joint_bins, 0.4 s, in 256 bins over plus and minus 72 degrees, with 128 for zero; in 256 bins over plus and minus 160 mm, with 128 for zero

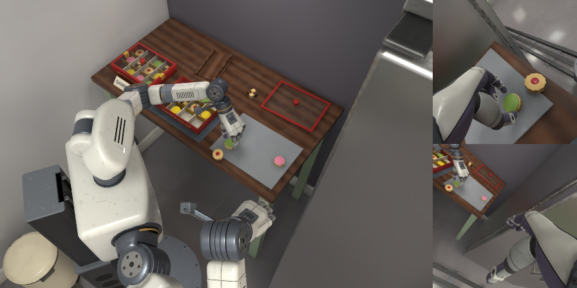R joints 113 75 -56 132 -64 93 -148, 320 -231 400, 0 0 -100, 82 57 0, 96, tips 15 -12 123, 21 106 124, 4 106 125, -13 107 122, -28 104 102. L joints 23 51 -22 108 82 -79 -43, 467 244 40, -1 1 -100, -29 96 1, 26, tips 15 -18 124, 15 -75 126, 6 -43 74, -9 -40 66, -21 -39 59. Torso joints 705. Base. Camera 166 -507 1238, 17 52 -83, 94 -33 -1

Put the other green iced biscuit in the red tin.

128 128 128 128 128 128 128 255 128 128 128 128 128 128 128 128 128 128 128 128 128 128 128 126 128 128 127 127 130 126 23 128 127 128 128 131 127 128 128 128 128 128 127 128 128 128 128 128 128 128
